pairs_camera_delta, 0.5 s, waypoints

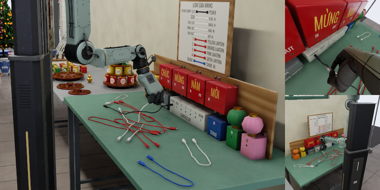R 56 41 1912, -3 81 59, 60 48 -64, 0, tips 23 43 129, 25 65 132, 8 54 76, -13 52 67. Base. Camera 546, 2 -97 -23

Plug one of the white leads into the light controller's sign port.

position x=+57 y=+24 z=-19 rotation rx=+4.2 ry=+16.1 rz=+7.3 grip=+1 thumb thumb_x=+2 thumb_y=+21 thumb_z=-13 index index_x=+4 index_y=-21 index_z=-15 middle middle_x=+0 middle_y=+0 middle_z=+0 ring ring_x=+0 ring_y=+0 ring_z=+0
